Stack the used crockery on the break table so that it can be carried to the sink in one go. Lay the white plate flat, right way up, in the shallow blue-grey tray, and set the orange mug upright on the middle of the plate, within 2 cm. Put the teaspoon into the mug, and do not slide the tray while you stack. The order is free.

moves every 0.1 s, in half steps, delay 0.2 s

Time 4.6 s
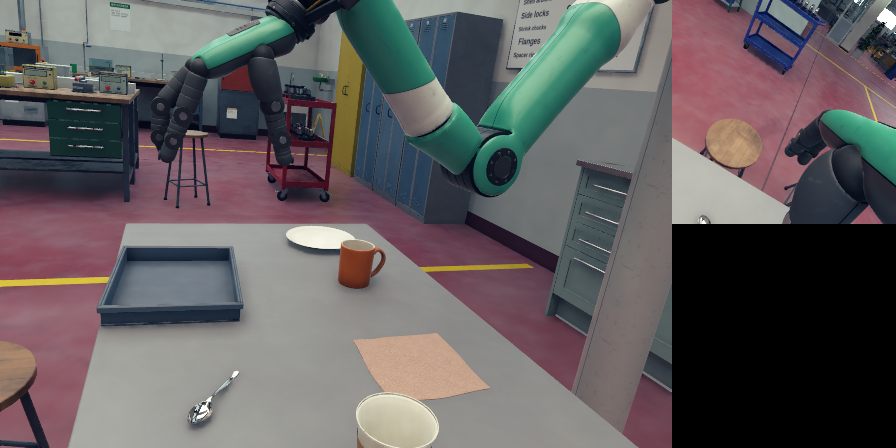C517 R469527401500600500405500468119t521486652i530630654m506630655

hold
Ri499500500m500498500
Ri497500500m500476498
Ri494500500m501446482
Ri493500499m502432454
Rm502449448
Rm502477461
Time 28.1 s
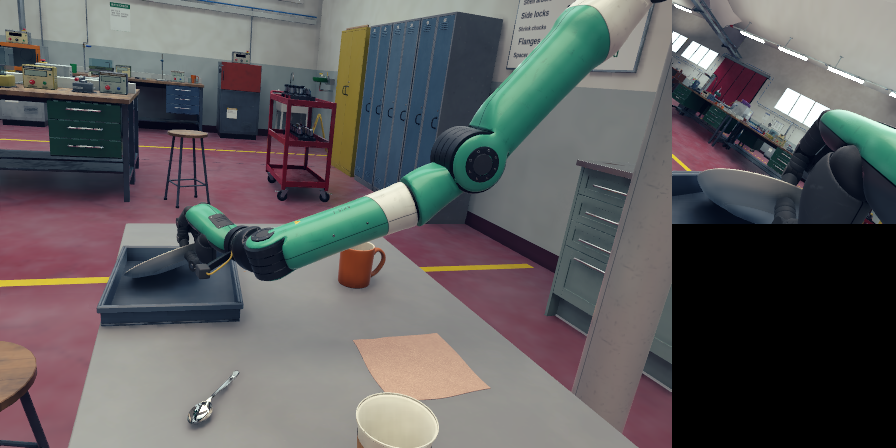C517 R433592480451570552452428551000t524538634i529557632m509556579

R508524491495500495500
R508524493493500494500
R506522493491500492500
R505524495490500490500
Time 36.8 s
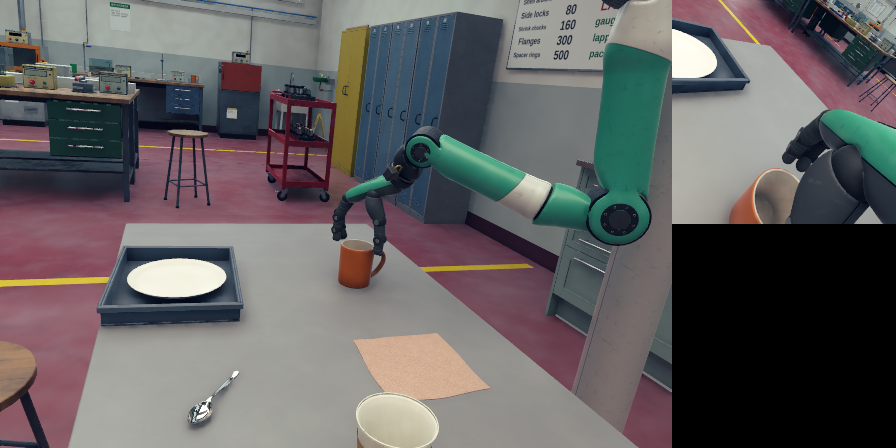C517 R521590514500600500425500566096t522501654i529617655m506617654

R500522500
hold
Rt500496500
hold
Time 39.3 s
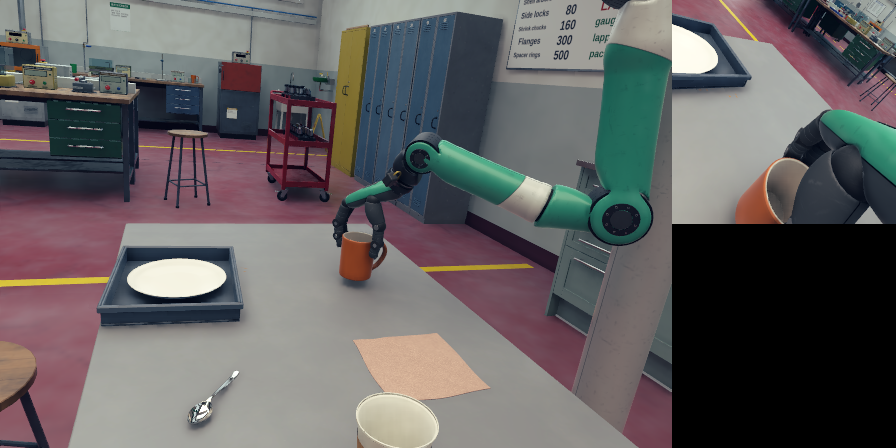C517 R521590514500600500425500566071t521513653i530603654m506604655

R427466478500476498500
R411484475500472498500
R405492474498470500500
R404496471498470502500
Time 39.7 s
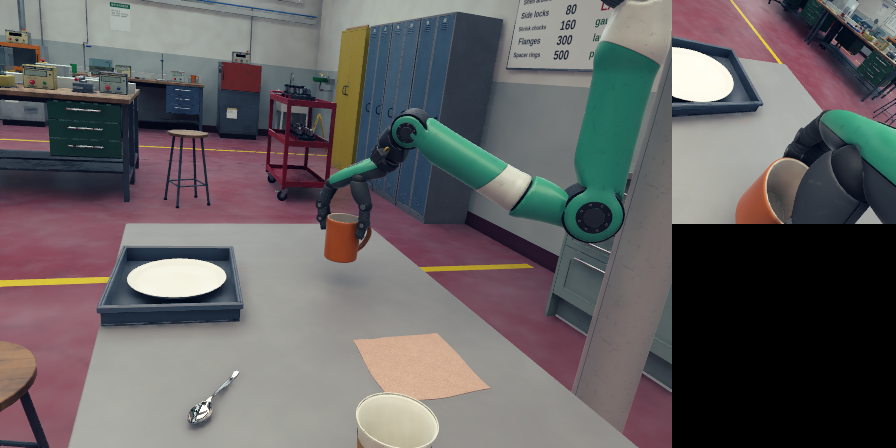C517 R509580511501600500417500555071t521513653i530603654m506604655

R404498471500470502500
R404498471500470502500
R403498473500470502500
R405498474500470502500
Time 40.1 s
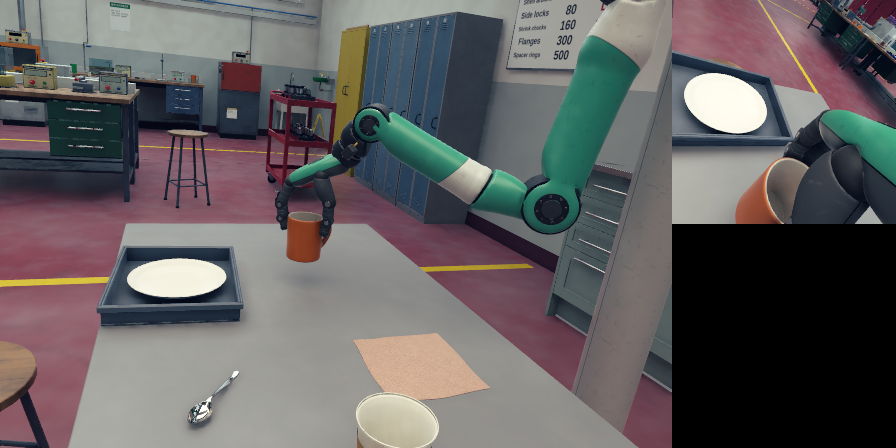C517 R488580504501600500406501535071t522513653i530603654m506604655

R403498473500470502500
R403498473500470502500
R403498473499470504500
R404498471497470503500
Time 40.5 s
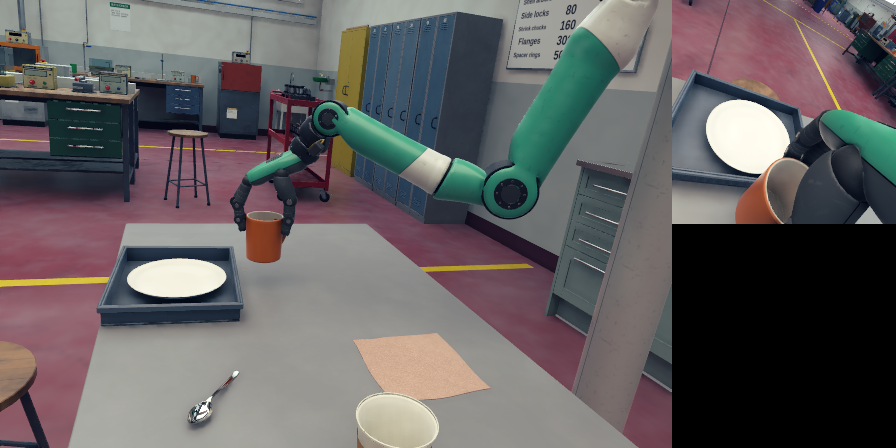C517 R466580498502600500401502512071t522513653i530603654m506604655

R404498471498470502500
R403498473500470502500
R407500476500470502500
R419508479499474504500
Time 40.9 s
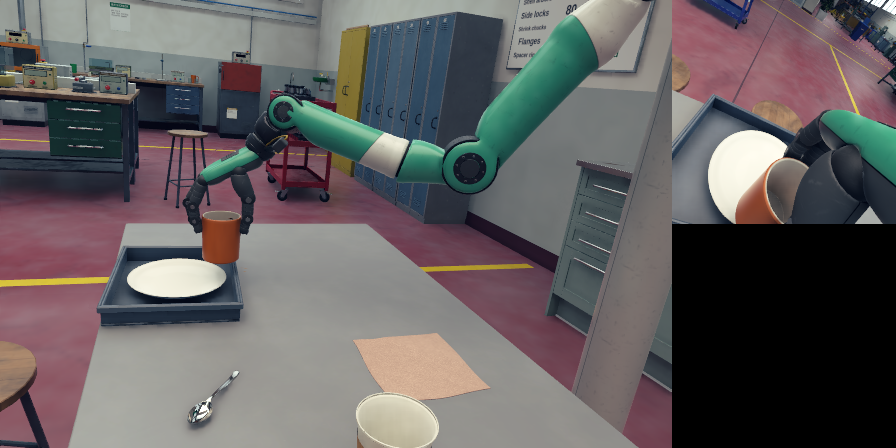C517 R445581491502600500401502488071t522513653i530603654m506604655

R434516482499480504500
R462526488500488502500
R484530497
R498522500
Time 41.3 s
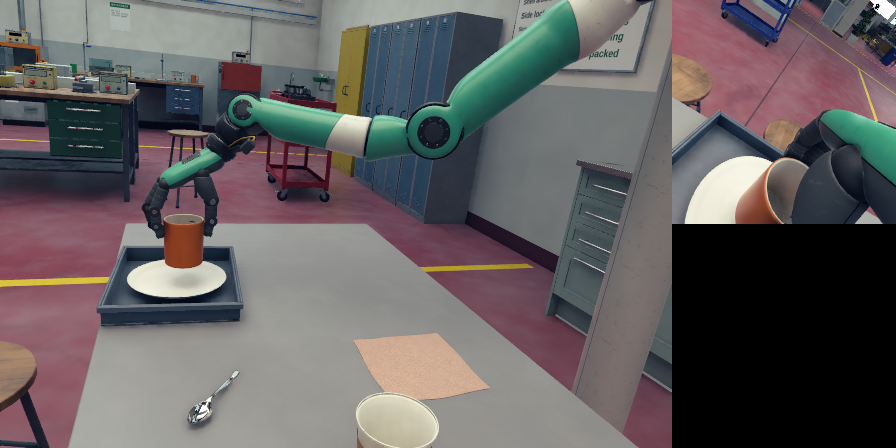C517 R428583487501600500405501470071t522513653i530603654m506604655

R500506502
Rt502523498i499485499
hold
R500502500
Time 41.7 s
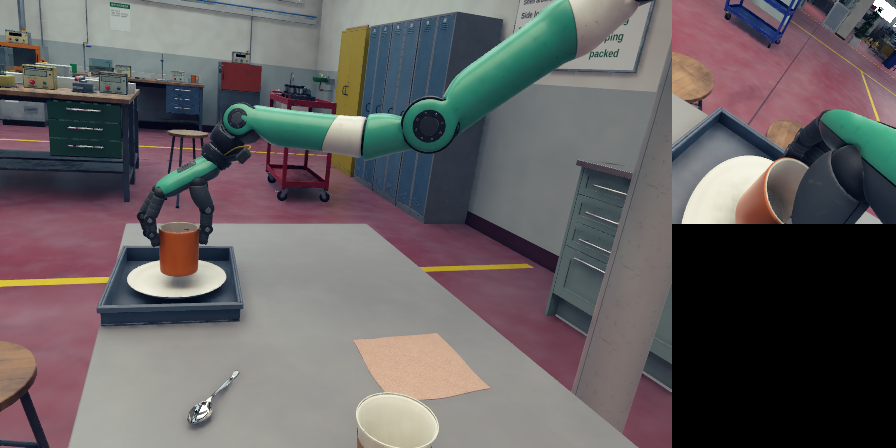C517 R428587486501600500405501470071t522513653i530603654m506604655

R500514500
R498524500502500502500
R498524500
R500520500
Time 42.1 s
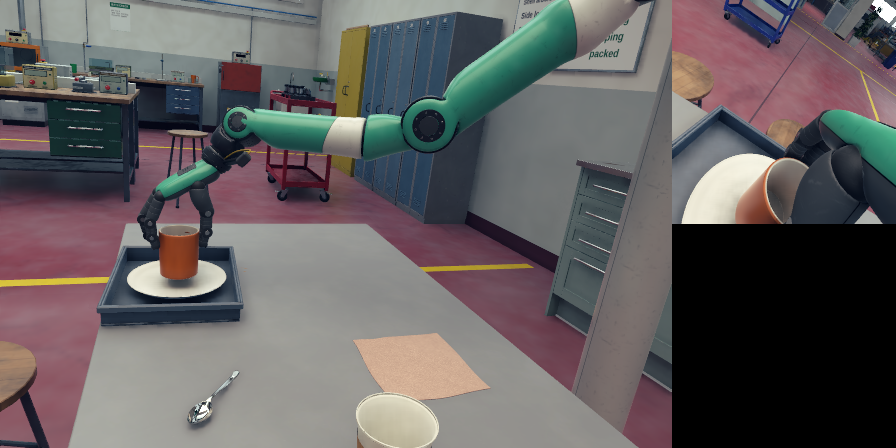C517 R427590487501600500405501470071t522513654i530604654m505604655

R500516502
R500510500
R500504500
hold
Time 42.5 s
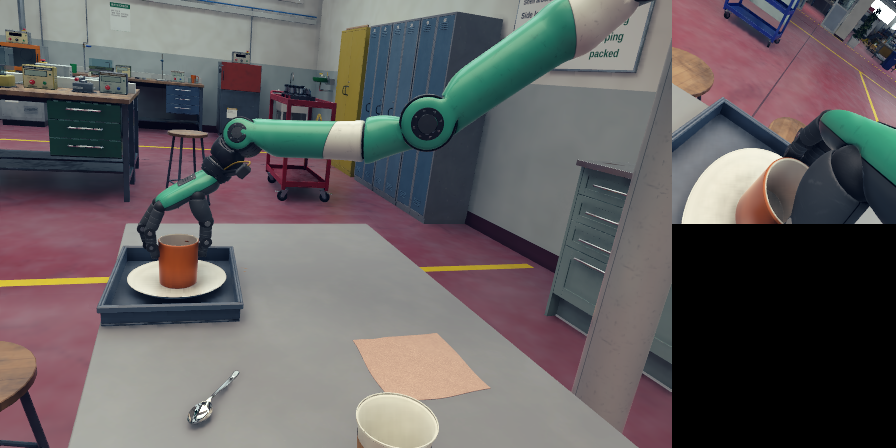C517 R427594487500600500405500470071t522513654i530604654m505604655

hold
R500498500
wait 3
R500500500t500514499i499491499m501496499
Rt500502500i500498500m500499500
Rt500499500i500501500m500501500
Rt500498500i500501500m500501500
Rt500498500i500502500m500502500
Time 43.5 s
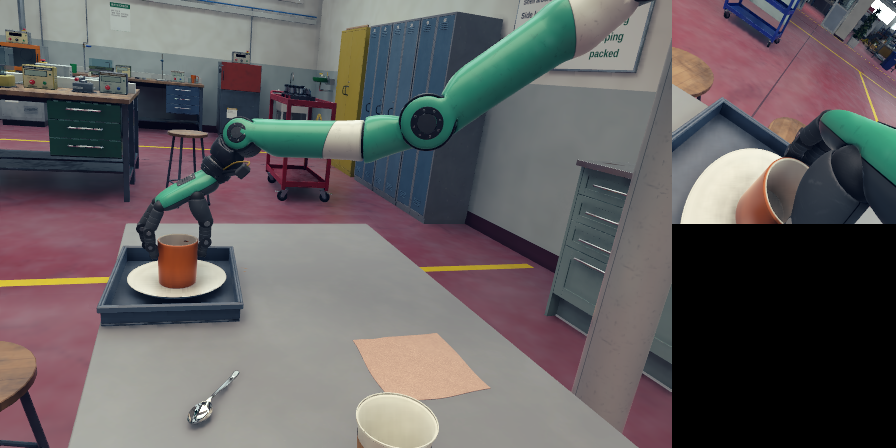C517 R427594487500600500405500470073t522511653i530605654m505605655

Rt500498500i500502500m500503500
Rt500493500i500507500m500508500
Rt500490500i500510500m500510500
R500500500i500508500m500507500
Rt499496500
hold
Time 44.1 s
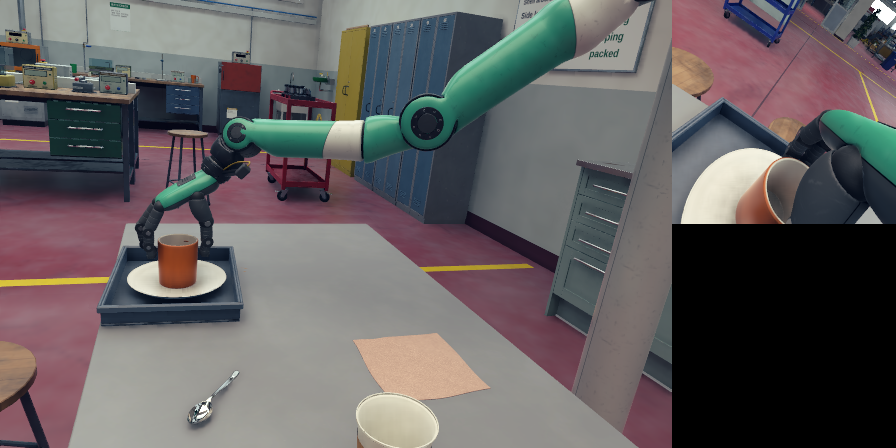C517 R427594487500600500405500470087t522505654i530612655m505612655

hold
R500494500
R502478500
R502460500498498500500
R500444500
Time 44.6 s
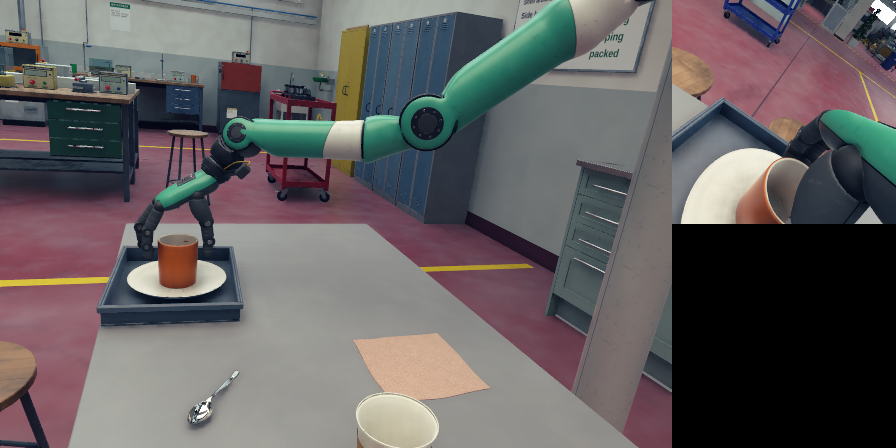C517 R427594487500600500405500470095t521500654i530616654m505615655

R500438500
R502450498
R500468500
R500484500
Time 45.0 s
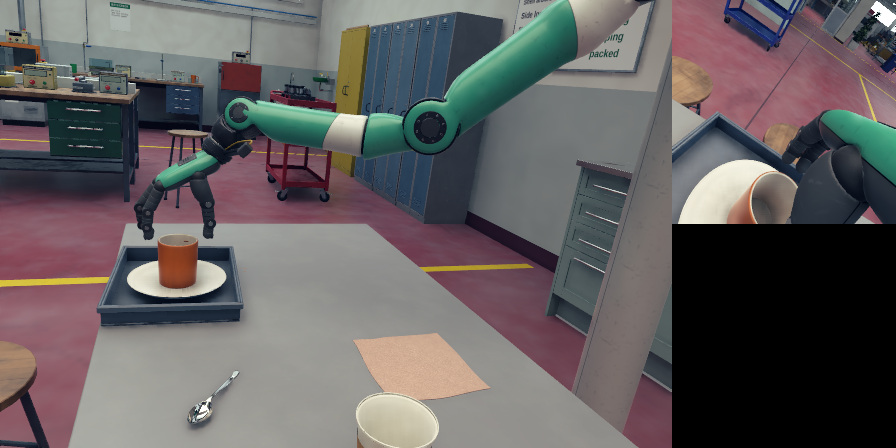C517 R427582487499600500405499469095t521500654i530616654m505615655

hold
hold
hold
Rt500499500i499501500m500497499
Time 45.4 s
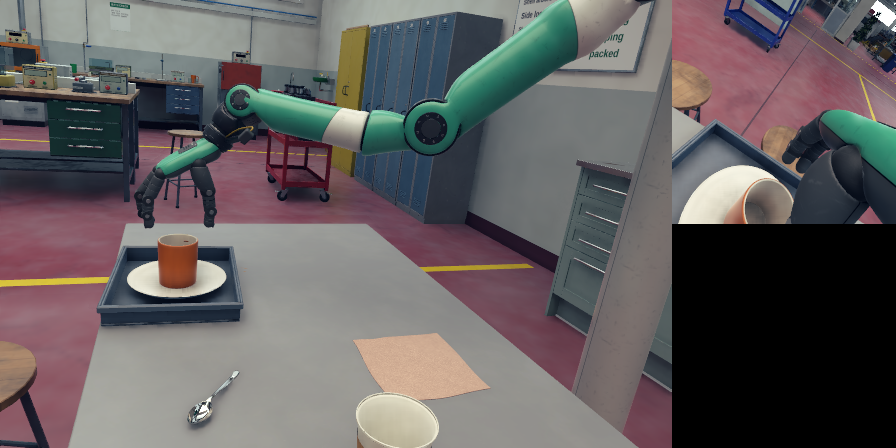C517 R427578487500600500405500469095t521500654i530616654m505615655

Rt500495500i497506500m501474492
Rt500490500i494509500m501452473
Rt500488499i493511499m502447454
Rt500491498i494508498m503465452
Ri497504499
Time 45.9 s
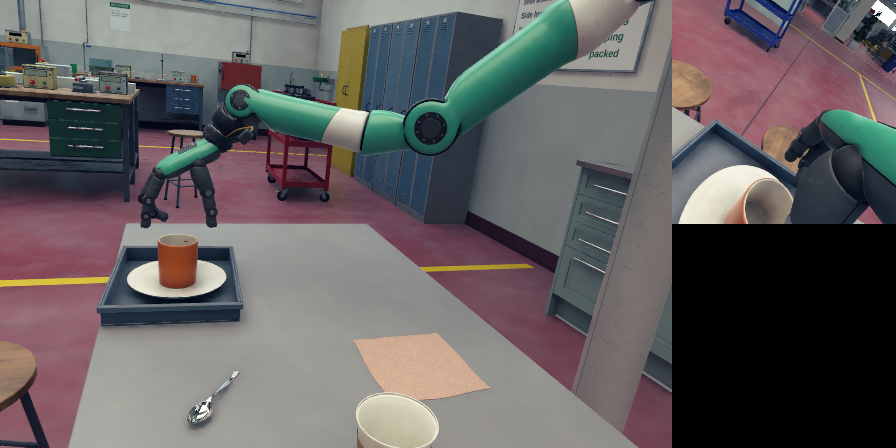C517 R427578487500600500405500469088t521493654i526624655m506578638

hold
Rm500499493
Rm500500494
hold
